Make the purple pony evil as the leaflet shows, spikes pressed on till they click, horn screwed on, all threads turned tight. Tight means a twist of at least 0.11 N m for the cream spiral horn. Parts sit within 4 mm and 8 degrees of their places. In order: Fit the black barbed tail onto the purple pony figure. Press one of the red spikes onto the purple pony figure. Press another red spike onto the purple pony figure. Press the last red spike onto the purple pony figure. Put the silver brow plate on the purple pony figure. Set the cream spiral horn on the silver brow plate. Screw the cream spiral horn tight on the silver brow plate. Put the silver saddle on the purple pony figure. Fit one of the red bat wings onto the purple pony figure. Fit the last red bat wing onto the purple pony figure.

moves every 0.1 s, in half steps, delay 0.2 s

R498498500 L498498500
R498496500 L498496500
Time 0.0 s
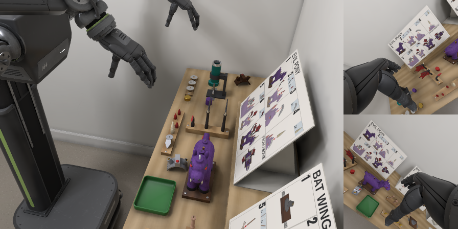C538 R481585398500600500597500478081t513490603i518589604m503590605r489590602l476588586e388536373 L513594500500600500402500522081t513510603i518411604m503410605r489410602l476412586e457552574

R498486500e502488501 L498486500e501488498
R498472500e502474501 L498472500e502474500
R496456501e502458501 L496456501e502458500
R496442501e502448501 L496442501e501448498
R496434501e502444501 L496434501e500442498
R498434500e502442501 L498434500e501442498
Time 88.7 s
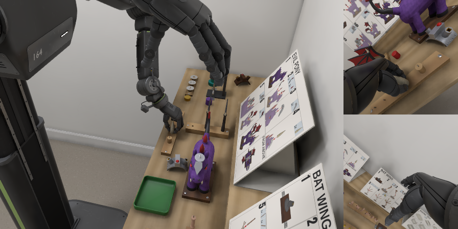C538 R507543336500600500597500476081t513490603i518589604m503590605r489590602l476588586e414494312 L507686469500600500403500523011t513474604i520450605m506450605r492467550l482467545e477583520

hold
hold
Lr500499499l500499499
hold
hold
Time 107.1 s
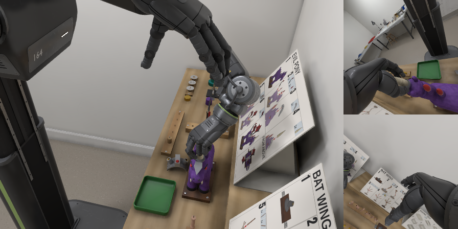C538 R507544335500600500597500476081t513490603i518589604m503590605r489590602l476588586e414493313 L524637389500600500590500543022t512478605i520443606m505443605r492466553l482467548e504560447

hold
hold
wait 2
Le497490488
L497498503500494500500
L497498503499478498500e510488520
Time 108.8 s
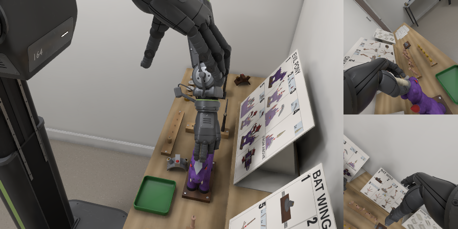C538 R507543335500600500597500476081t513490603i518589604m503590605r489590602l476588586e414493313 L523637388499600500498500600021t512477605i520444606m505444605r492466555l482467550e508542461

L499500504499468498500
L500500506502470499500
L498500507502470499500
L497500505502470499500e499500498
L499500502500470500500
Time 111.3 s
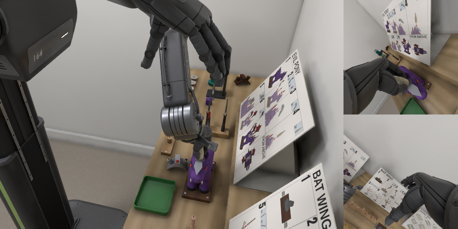C538 R507543335500600500597500476081t513490603i518589604m503590605r489590602l476588586e414493313 L524637388500600500448500415010t511472605i520450606m505450605r492466553l482467548e495548426

Re502504501 L499498502500616500500t503481493i498510497m500508497r500500498l500500498e551504590
L499498502498640501500t503480493r500500498l500500498e557514621
L498496501498650501500r500500498e553514629
L496496501496654501500r500500498l500500498e546524641
L496496501496654499500e535518638
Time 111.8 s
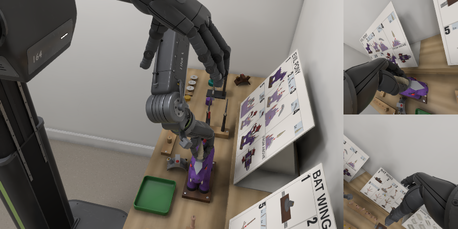C538 R507543335500600500597500476081t513490603i518589604m503590605r489590602l476588586e414494313 L524637388499600501408500462009t511472605i521451606m504450605r492466550l482466545e502548437

L496496501498654499500
L496496501498654499500r500499499l500499499
L496498501498656499500e506452554
L494496502498646501500
L495496503496614501500
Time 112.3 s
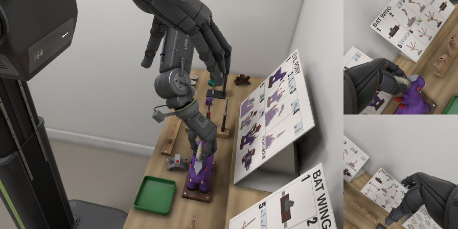C538 R507543336500600500597500476081t513490603i518589604m503590605r489590602l476588586e414493313 L524637388500600501420499560009t510472605i521451606m504450605r492466548l482466543e508549461

L497496503498578501500m501508496r499499499
L496496501498552501500
L496494501498540499500
L496494499498538499500e494484469
L496496501500536500500e497496480
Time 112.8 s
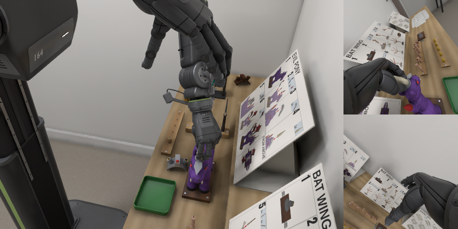C538 R507544335500600500597500476081t513490603i518589604m503590605r489590602l476588586e414493313 L524637388500600500474500596009t510472605i521451606m505449605r491465547l482465543e508538461

L495496503502536499500t506480493r500499500
L495498503502538501500
L494496502500566500500
L494496500500600500500e504560501
Re506502500 L494496500500630500500e502594491
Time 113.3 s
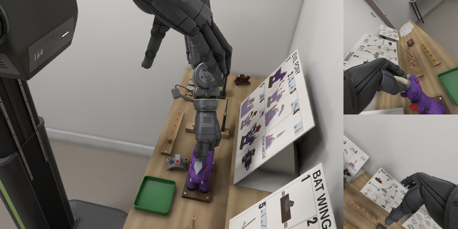C538 R507544335500600500597500476081t513490603i518589604m503590605r489590602l476588586e414493313 L524637388500600500499500600009t510472605i521451606m506449606r491464547l482465543e507537457

L497496503502644499500e494620469
L500498506501634498500t507478492i498506497e484618448
L498498507502616499500t506481494i498505498m499506497
L498498507502580499500t501492498i499503499m500503499
L495498505502546499500t498501500i500501500m501500500
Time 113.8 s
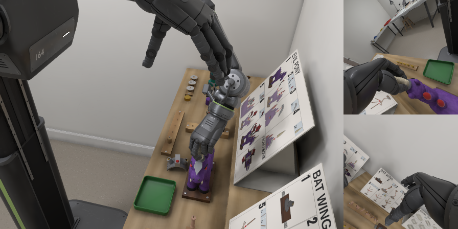C538 R508543336500600500597500476081t513490603i518589604m503590605r489590602l476588586e413493313 L524637388500600499570501572009t511473605i521452605m506450605r491464547l482465543e507553455

Lt498502500i500501500m501499500
Lt499502500i500499500m500498500
L497498505500502500500t500502500m500497500
Lt500504499i500495499m500496499
L499500502t501504499i500494499m500494499r500501504l500501503
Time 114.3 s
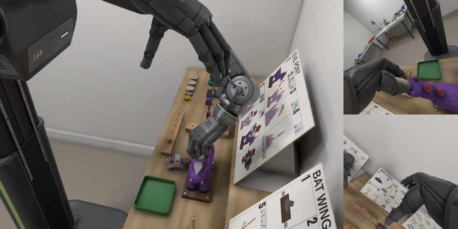C538 R507543335500600500597500476081t513490603i518589604m503590605r489590602l476588586e414493313 L524637388500600500590500543014t510476605i521451606m506448606r491464547l482465543e504560447

Lt502502500i499494500r500501503
Lt502500500m499499501r500503504l501502503
L499498502r500501504l501501504
Lt501498499m500502500r500501504
Lt501499500r500499503e497492488
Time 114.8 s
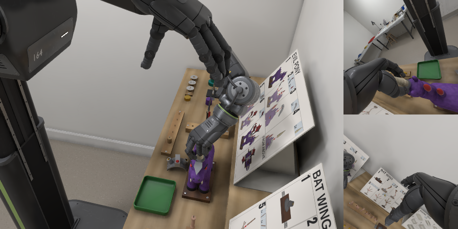C538 R507544335500600500597500476081t513490603i518589604m503590605r489590602l476588586e414493313 L524637389500600500590500543023t512479605i520444605m505442605r491466551l482467546e504560446

L497498503500492500500r500500502l500500501
L499498502500478500500l500500501e506490521
L499498502500452500500
L499498502499418498500
L497498505499390498500
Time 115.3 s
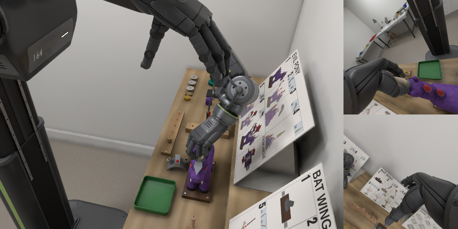C538 R507544335500600500597500476081t513490603i518589604m503590605r489590602l476588586e414493313 L524637388500600500588500548021t513478605i520444605m506444605r492466555l482467550e504558446

L495496503498372501500
L494496502496366501500
L494496500496364501500
L496496501496376501500
L499496502498406501500
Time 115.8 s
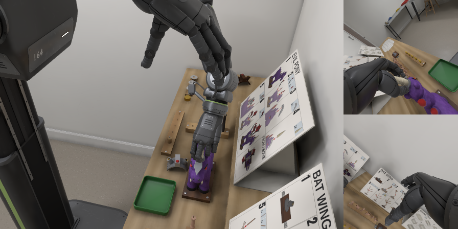C538 R507543336500600500597500476081t513490603i518589604m503590605r489590602l476588586e414493313 L524637388501600501531499595021t513478605i520444605m506444605r492466555l482467550e508549461

L499496504498436501500
L499498504499458498500e494478477
L499498504499466498500
L500500506502468499500
L500500506502468499500e499500498
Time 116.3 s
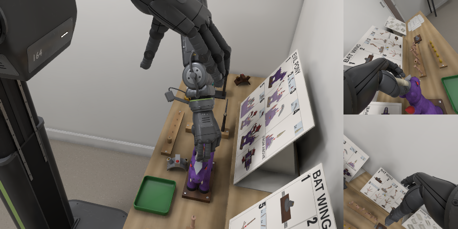C538 R507544335500600500597500476081t513490603i518589604m503590605r489590602l476588586e414493313 L524637388500600499477501597021t513478605i520444605m506444605r492466555l482467550e507536457

L497500505500470500500
L499498502500470500500
L498500501500454500500e504518507
L499500498500422500500e509544525
L498500499500392500500e514588536
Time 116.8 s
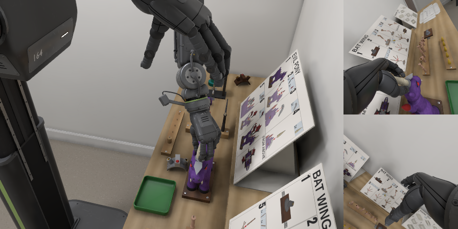C538 R507544335500600500597500476081t513490603i518589604m503590605r489590602l476588586e414493313 L524637388500600500457500590021t513478605i520444605m506444605r492466555l482467550e507535457

L497500503500374500500e508620537
L498500507501366502500e498628509
L498500509501364502500e489598466
L498500507501362502500e481550422
L497498503502362499500e474502387
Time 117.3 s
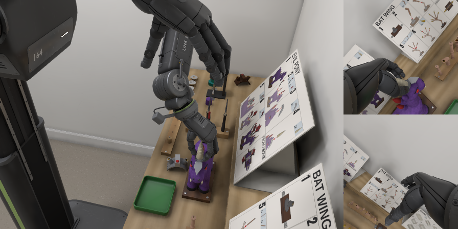C538 R507543335500600500597500476081t513490603i518589604m503590605r489590602l476588586e414493313 L524637387500600499411500546022t513478605i520444605m506444605r492466555l482467550e508550461

L498498501501362498500t500493500i500505500m500504501e464464365
L500496500503362497500e450450354
L502494501503370495500i500506500m500505500e442452360
L502492501501382496500t500496500i500501500m500506500e440468377
L502492499499410496500t500499499m500506499e450482414
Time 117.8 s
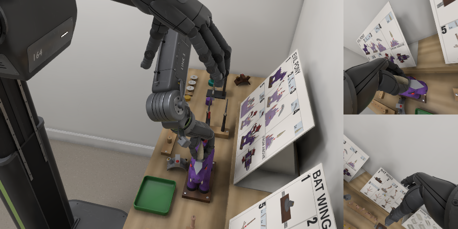C538 R507544335500600500597500476081t513490603i518589604m503590605r489590602l476588586e414493313 L524638388498600500415498448014t513474605i520447606m506447606r492466555l482467550e503553442

Re505504497 L503492497499444496500t501496499i499502499m500502499e467494447
Lt502489497i499506499m499503498r500500499
L502494499499492498500t503482494i499509497m499507496r500500498l500500498
L502496499499506498500t504478492i498510497m499510495l501500498
L502496499499524498500t505479492r500500497e507494511
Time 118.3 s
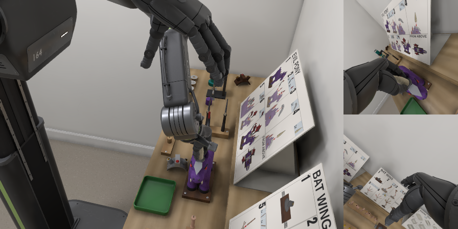C538 R507544335500600500597500476081t513490603i518589604m503590605r489590602l476588586e414493313 L524637388499600500449500414011t510473605i520449606m505449606r492466555l482467550e495548426

Re502502499 L502496501499554498500i498510497l501499498e522494536
Re502500499 L502496501499592498500t506481493r500500498e541498570
L502496501498624501500t505481493r500500498l500500498e555506603
L502496499498644501500e557514619
L499496498496652501500i498510496r500500498l500500498e552518631
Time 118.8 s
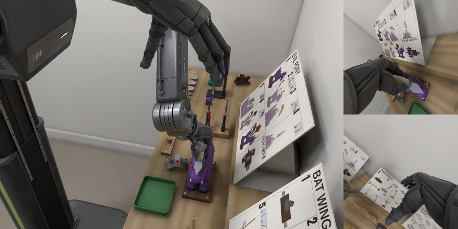C538 R507543335500600500597500476081t513490603i518589604m503590605r489590602l476588586e414494312 L524637388500600501431501428009t511472605i520449606m505451605r492466552l483467547e498547430

Re502502499 L497496497496656499500e543526644
L497496497496656499500m500507497r500500498l500499498
L497496497496656499500
L496496499498654499500
L494496500498654499500r500499499l500499499e504444538
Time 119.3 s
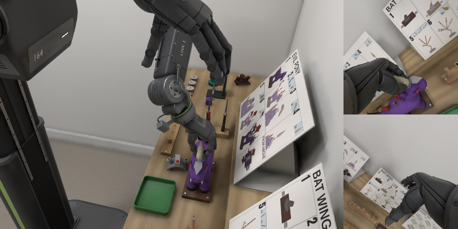C538 R507543336500600500597500476081t513490603i518589604m503590605r489590602l476588586e414494312 L524637389499600501404499529009t511472605i520450605m505451605r492466549l482466544e507550455

L494496500498636499500
L494494502498602501500
L494494502498568501500
L494494502498548501500t506480493m500508496r500499499
L494494500498540501500
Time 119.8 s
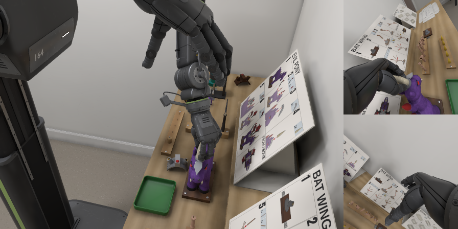C538 R508544336500600500597500476081t513490603i518589604m503590605r489590602l476588586e414494312 L524637388500600500459500591009t510472605i520449605m505451605r492466548l482465543e508541463

L494494500498538501500e495488472
L492496500500536500500
L492496502502536499500e499506490
L492496500502550499500e501518498
L492496500500582500500e505546503
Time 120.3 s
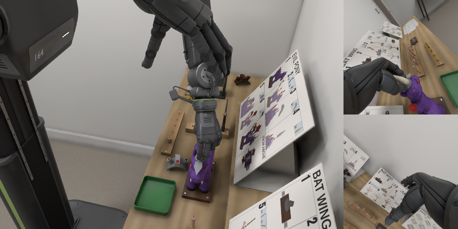C538 R508544335500600500597500476081t513490603i518589604m503590605r489590602l476588586e414494312 L525637388500600499489501599009t511472605i520449605m505451605r492465547l482465543e507537458

L492496500500616500500e506578498
Re507502502 L494496502502638499500e497608482
L495496505504640499500e489618458
L498498507504626499500e477610436
L496498507504600501500t503486496i499505498m500504498
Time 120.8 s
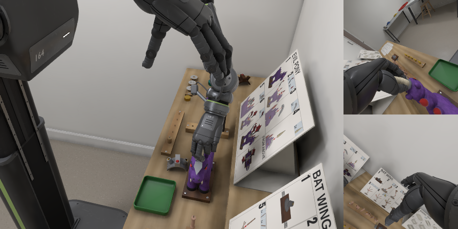C538 R508544336500600500597500476081t513490603i518589604m503590605r489590602l476588586e413494312 L524637388501600498554501584010t511474605i520451605m505452605r492465547l482465543e508546457

L496498507502562501500t499498500i500502500m500501500
Lt499501500i500501500m500499500
L498498507500512500500t499502500i500499500m500499500
Lt500502499i500498499m500498499
Lt500502499i500497499m500498499
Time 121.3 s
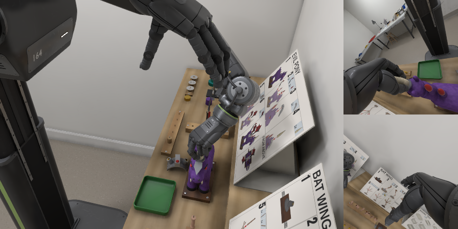C538 R507544335500600500597500476081t513490603i518589604m503590605r489590602l476588586e414493312 L524637388500600500590500543013t511475606i520449606m505450605r492465547l482465543e504560447

Lt501504500i500495500m500495500r500500501l500500501
Lt501503500m500495500r500501503l500501503
Lt501501499i500498500m500495500l501502504
L497498503t501499499m500499500r500501506l501501504
Ll500500503e498494492
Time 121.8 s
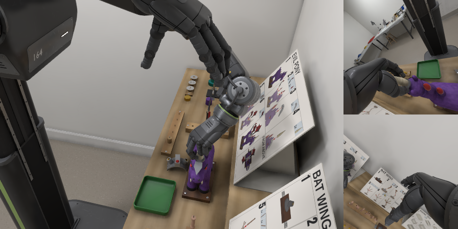C538 R507544335500600500597500476081t513490603i518589604m503590605r489590602l476588586e414493312 L524637388500600500591500542022t512479605i520444605m505444605r492465549l482466545e504561446

L497498503500498500500l500500502
L497498503500484500500r500500502
L497498503500466500500l500500501
L497498505500434500500l500500501
L497498503500402500500
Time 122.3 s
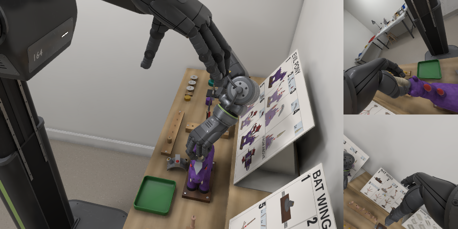C538 R507544335500600500597500476081t513490603i518589604m503590605r489590602l476588586e414494312 L524637388500600500589500546021t513478604i520444605m505444605r492466554l482467549e504559446

L497498503498380501500
L497496503498368501500
L494496500496364501500
L494496500496366501500
L496496501498392501500
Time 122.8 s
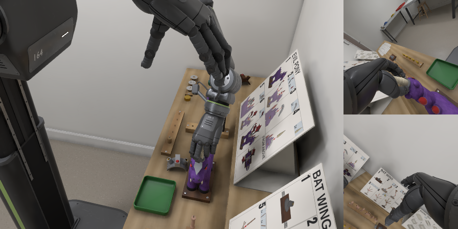C538 R507543335500600500597500476081t513490603i518589604m503590605r489590602l476588586e414494312 L524637388500600501548499588021t513478604i520444605m505444605r492466555l482467549e508551460

L499494502498422499500
L501496504498450499500e493468473
L501498504499464498500e496486485
L500500506502468499500
L500500506502470499500
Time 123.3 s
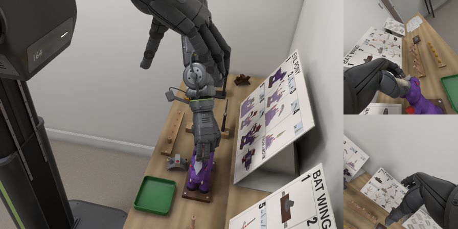C538 R507544335500600500597500476081t513490603i518589604m503590605r489590602l476588586e414493312 L523637388500600499479501598021t513478604i520444605m505444605r492466555l482467549e507536457

L497500505500470500500
L497498503500472500500e501502502
L498498501500470500500
L498498501500448500500e505522511
L500500500500416500500e510552528
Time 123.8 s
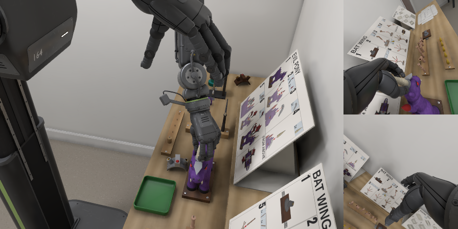C538 R507544335500600500597500476081t513490603i518589604m503590605r489590602l476588586e414493312 L524637388500600500459500591021t513478604i520444605m505444605r492466555l482467549e507535456

Re504500501 L498500501500388500500e512594536
L497500505500372500500e506628529
L498500507502366501500
L498500509502362501500
L497500505502362499500e479542415
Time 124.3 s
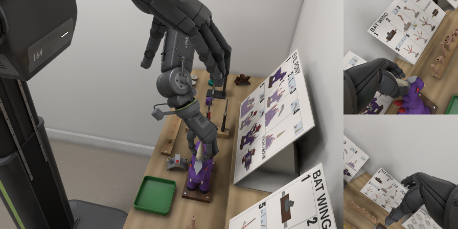C538 R507543335500600500597500476081t513490603i518589604m503590605r489590602l476588586e414494312 L524637387500600499419500558021t513478604i520444605m505444605r492466555l482467549e508546461

L496500501501362498500m500501500e471496386
L498498501501364498500t500496500i500503500m500505500e461458361
Re504502499 L500496500501364498500e448448354
L502494499501372496500t500496500i500503500m500505500e441454365
L502492499501384496500t500497500i500504500m500505500e440472384
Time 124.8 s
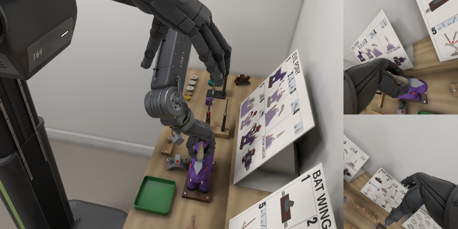C538 R507544335500600500597500476081t513490603i518589604m503590605r489590602l476588586e414493312 L524638388498600500405498470020t513477604i520445605m505445605r492466555l482467549e505554446

L502490499499416496500t500501500m500501500e453484419
L501490498499450496500t501497499i499501500m500501499
L502494499499480498500t502490497i499503499m500504498r500500499l500500499
Lt502484495i498506497m499508496r500500497l500500498
L501498502500510500500t501486496l501500498
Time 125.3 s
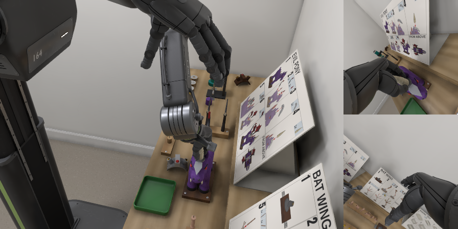C538 R507543335500600500597500476081t513490603i518589604m503590605r489590602l476588586e414494312 L524637388500600500448500415013t513474604i520448605m505449605r492466555l482467549e495548427

L499498502500526500500t502485495i499507498l501499498e510498514
L499498502500562500500m500508496r500500498l501499498e526494543
Re502502501 L499498502500600500500t502485495r500500498e546500577
L499498502498630501500t501485495m500509497r500500498l500500498e556510609
L498496501498646499500e556512624
